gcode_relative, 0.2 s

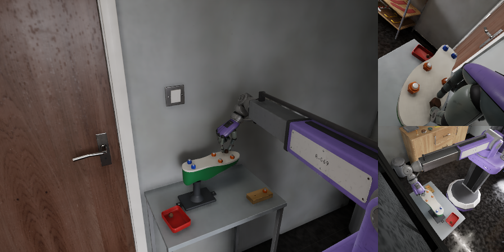R 749 -71 209, 0 -1 -100, 0 100 -1, 2, tips 15 32 121, 16 66 122, 7 32 70, -8 29 64, -17 31 56. Base. Camera -52 488 755, 83 -39 -41, -43 -90 -2

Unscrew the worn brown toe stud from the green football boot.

G91 G1 X-0.6 Y-0.3 Z0.9 A-0.2 B-0.2 C-22.4 S5.5
M100 (thumb) 0.2 -5.1 1.1
M100 (index) -1.0 1.4 1.0
M100 (middle) 0.1 -0.2 2.2
M100 (ring) 0.1 0.0 5.7
M100 (little) -1.6 1.4 3.0
